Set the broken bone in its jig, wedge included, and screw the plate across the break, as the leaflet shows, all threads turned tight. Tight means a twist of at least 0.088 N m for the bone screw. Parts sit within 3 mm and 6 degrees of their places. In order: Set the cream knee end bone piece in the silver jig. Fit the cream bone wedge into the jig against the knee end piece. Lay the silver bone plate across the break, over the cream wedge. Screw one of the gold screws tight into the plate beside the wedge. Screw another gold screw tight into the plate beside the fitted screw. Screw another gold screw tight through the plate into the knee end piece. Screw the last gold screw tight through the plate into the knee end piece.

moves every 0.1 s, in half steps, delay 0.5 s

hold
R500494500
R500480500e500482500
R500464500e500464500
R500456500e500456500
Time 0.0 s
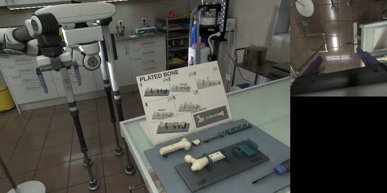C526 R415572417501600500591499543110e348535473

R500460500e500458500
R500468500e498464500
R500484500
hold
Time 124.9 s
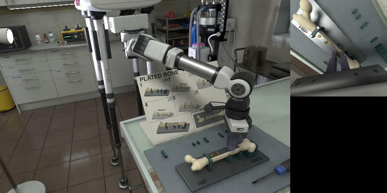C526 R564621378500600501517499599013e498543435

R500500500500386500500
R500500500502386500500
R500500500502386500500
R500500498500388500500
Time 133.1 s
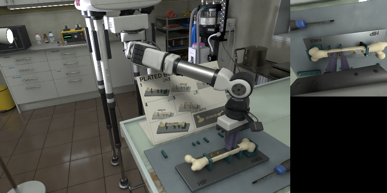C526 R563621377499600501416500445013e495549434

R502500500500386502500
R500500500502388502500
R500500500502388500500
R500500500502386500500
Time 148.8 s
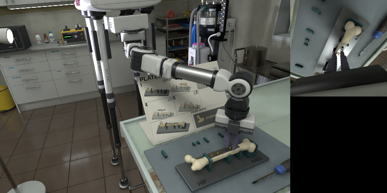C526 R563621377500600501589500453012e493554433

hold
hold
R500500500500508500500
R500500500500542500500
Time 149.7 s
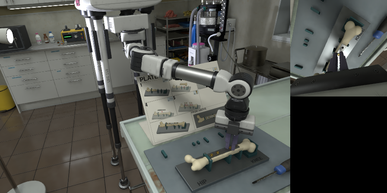C526 R563622377500600501588500452008e493555433

R500500500498604500500
R500500500500604500500
R500500500500604500500
R500500500500604500500
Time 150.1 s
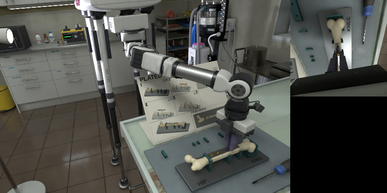C526 R563622377500600501538501408008e494552433

R500500500500604500500
R500500500500604500500
R500500500498604502500
R500500498498604502500
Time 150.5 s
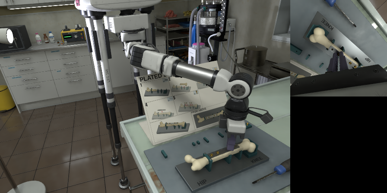C526 R563622377500600501463501407008e494551433

R500500498500604500500
R500500498500604500500
R500500498498600500500
R498500500498594500500
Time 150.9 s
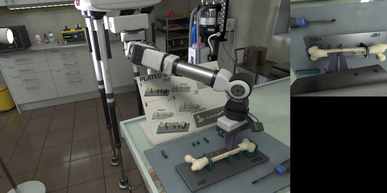C526 R563622377500600501409501459008e494549434

R498500500500592500500
R498500500500586502500
R498500500500554502500
hold
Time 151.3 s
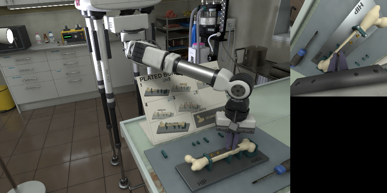C526 R564622377500600501410499543008e496547434

R498500500500504500500
hold
hold
R498500500500500500510
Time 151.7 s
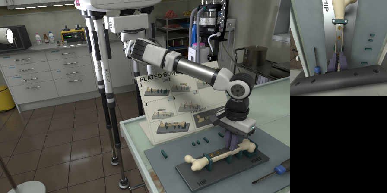C526 R564622377500600501448499585008e496546434

R498500500500500500505
hold
hold
hold
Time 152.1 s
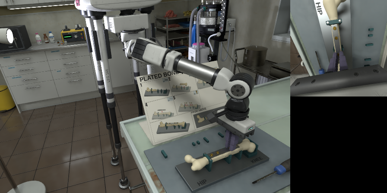C526 R564622377500600500456500590007e496546434

hold
hold
hold
hold
R500488500500496500500
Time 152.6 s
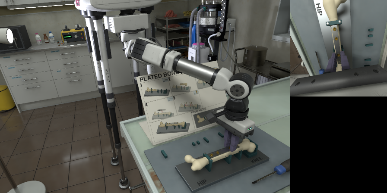C526 R563622377500600500456500590012e496546434

R500480502500490500506
R508478511500472500500
R518484523500452500500
R536490542500434500500
R549494560500426500500
R560496573500422500500
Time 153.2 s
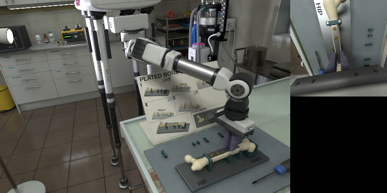C526 R563621377500600501455500589012e496545434

R565498580500422500500
R565500580500422500500
R565500580502422500500
R565502580502422502500
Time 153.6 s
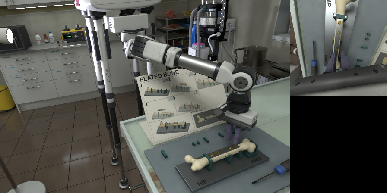C526 R567618382500600500429500570018e496543435

R565502580500422500500
R560502575500422500500
R555504568500422500500
R547514559502422500500
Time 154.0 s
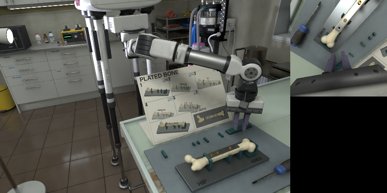C526 R583617401500600500401500512018e502542437

R537524548502426500500
R529532536500438500500
R521536525500454498500
R510536512500476500500
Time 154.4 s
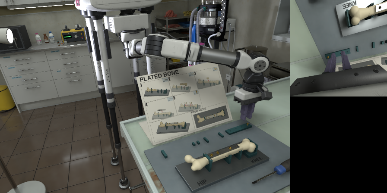C526 R595617415499600500408500462018e509543438

R503530504500492500500
R500518502
R500506500
hold
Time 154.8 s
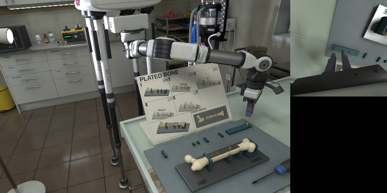C526 R603622426499600501440500420018e516547440

hold
R500506500
R500514500
R500522500
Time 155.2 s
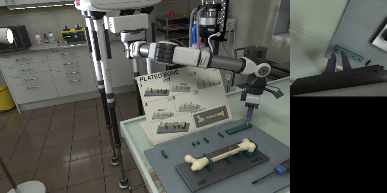C526 R605628428500600500450500414018e518551441

R500526500
R500522500
R500516500
R500508500
hold
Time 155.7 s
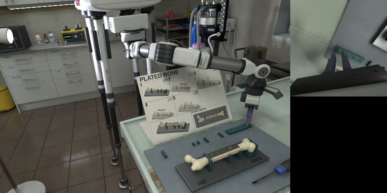C526 R605629428500600500450500414018e518552440

hold
R500500500500500500482
hold
hold
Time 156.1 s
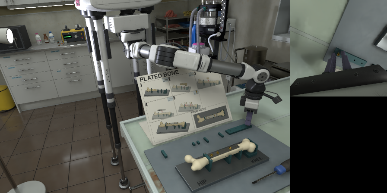C526 R605634428499600500449500414018e518554440

hold
hold
hold
hold
hold
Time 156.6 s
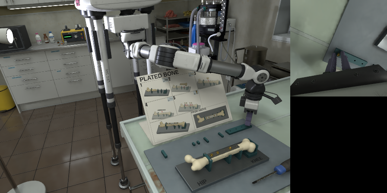C526 R605634428499600500449500414009e518554440

R500490500
R500476500500498500500
R500454500500486500500
R498438498500466500500
R492436491502438500500
R489440482502416500500
R481452471500404500500
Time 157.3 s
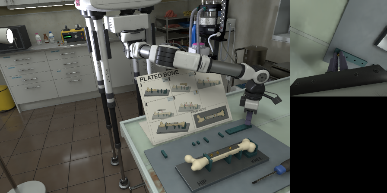C526 R605634428499600500449500414007e518554440

R473462462500400500500
R465476451500398500500
R459486442500398500500
R451496429500398502500
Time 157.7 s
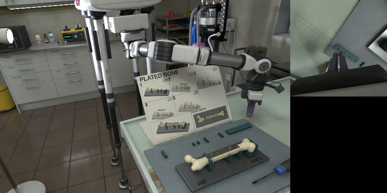C526 R604622427500600501473501404007e516549440

R443500419500398502500
R438500413500398500500
R435500410500400500500
R435500410500398500500
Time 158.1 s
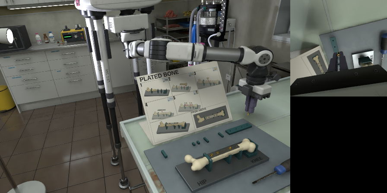C526 R597613417500600501552500415007e509547438

R438502412500400500500
R446504422500410500500
R457506441500424500500
R473510464498450500500
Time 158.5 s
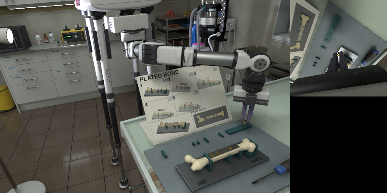C526 R587613402500600501594501465007e503549435

R489514484498478500500
R497512496
R500504500500498500500
hold
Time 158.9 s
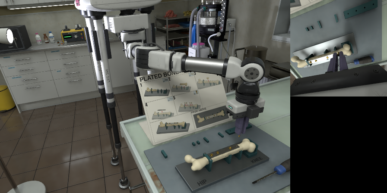C526 R573613384500600501594500534007e498552434

hold
hold
R500504500
R500508500
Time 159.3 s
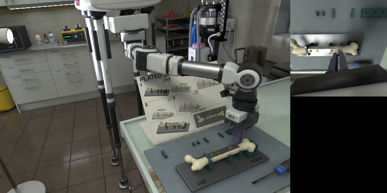C526 R569616379500600501584500555007e498554434

R500510502
R500510502
R500510500
R502510500
R502510500
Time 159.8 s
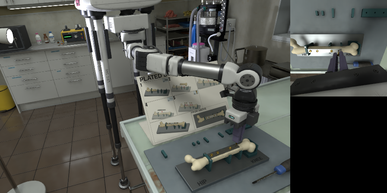C526 R569616379500600501583500555007e498554434

R500508500
R500506500
R500506500
R500506500
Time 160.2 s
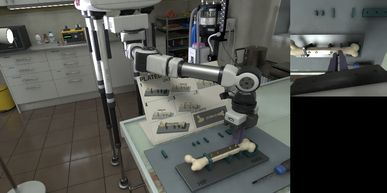C526 R569618380500600501583500555007e497555434

R500506500
R500500500
hold
hold
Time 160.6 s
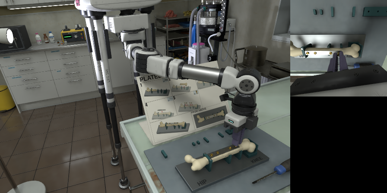C526 R570620380500600501583500555007e498556434

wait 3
R500500502500546500500
R500500502500592500500
R500500502500612500500
R502500502500612500500
R502500502500612498500
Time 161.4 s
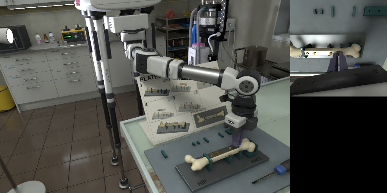C526 R569621379500600500583500555007e498557434

R502500502500612498500
R502500502500614498500
R502500502500614498500
R504500501500612498500
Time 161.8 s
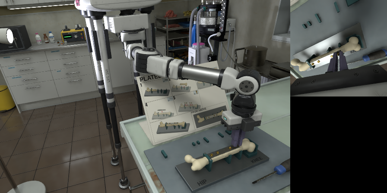C526 R569621379499600500600501504007e498556434

R504500501500612500500
R504500501500612500500
R504500499498614498500
R504500499498614498500
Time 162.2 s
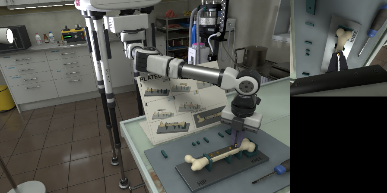C526 R569621379499600501570501429007e498555434

R504500499498612498500
R504500499498612500500
R504500497500614500500
R504500497498614498500
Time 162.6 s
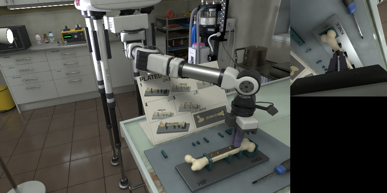C526 R569621380499600501494501400007e498554434

R502500498498612500500
R502500498498612500500
R502500498498614500500
R502500498498614500500
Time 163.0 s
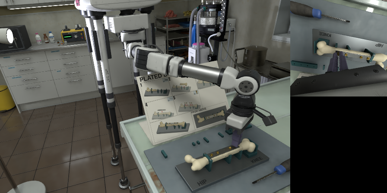C526 R569621380499600501422500437007e498553434

R500500498498612500500
R500500498500612500500
R500500498500614500500
R500500500500614500500
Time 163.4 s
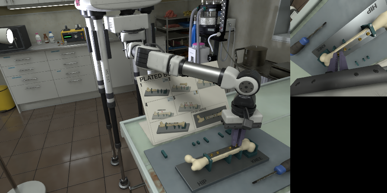C526 R569621380500600501401499516007e499552434

R500500500498606502510
R498500500500566502505
R498500500500524500500
hold
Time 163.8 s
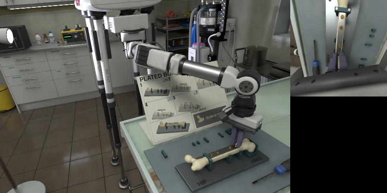C526 R570621380500600501446499584007e499550434

R500500500500492500500
R502500500500454500500
R502500502500412500500
R500500500500390500500
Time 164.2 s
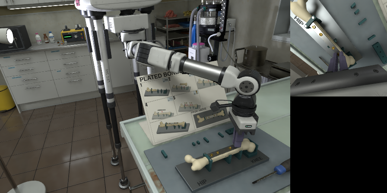C526 R570621380499600501513499599011e500549435

R500500500500386500500
R500502500502388500500
R500500500500388500500
R500500500500386500500
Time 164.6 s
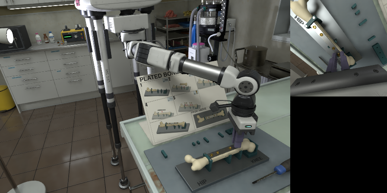C526 R570621380500600500501500600012e499549435

R500500500500386500500
R500500500500388500500
R500500500500388500500
R500500500500386500500
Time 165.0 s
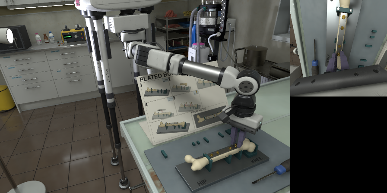C526 R570621380500600501421499561012e499551434

R500500500500386500500
R500500500500388500500
R500500500500388500500
R500500500500386500500
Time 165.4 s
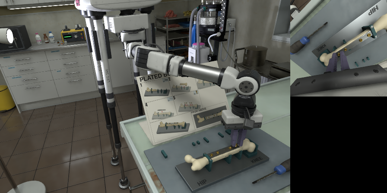C526 R570621380500600501402500482012e498553434

R500500500500386500500
R500500500500388500500
R500500500500388500500
R500500500500386502500
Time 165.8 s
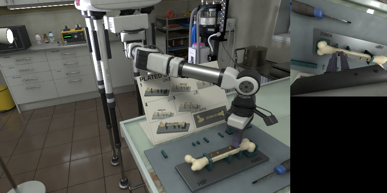C526 R570621380500600501439500421012e498554434

R500500500500386502500
R500500500502388500500
R500500500502388500500
R500500500500386500500
